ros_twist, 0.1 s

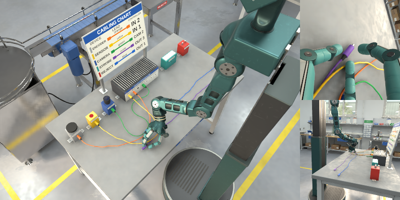R 310 226 25, 7 80 -60, 89 22 40, 32, tips 0 -25 152, 22 13 152, -20 12 152. Base. Camera -76 696 1311, 35 -46 -82, -80 -61 0

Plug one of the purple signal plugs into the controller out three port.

twist: {linear: {x: -0.003, y: 0.018, z: -0.018}, angular: {x: 0.00, y: 0.00, z: 0.00}}
gripper: {position: 0.023}
thumb: {thumb_x: 0.000, thumb_y: 0.010, thumb_z: 0.000}
index: {index_x: 0.000, index_y: 0.000, index_z: 0.000}
middle: {middle_x: 0.000, middle_y: 0.000, middle_z: 0.000}
cmd_vel: {linear: {x: 0.000, y: 0.000}, angular: {z: 0.00}}
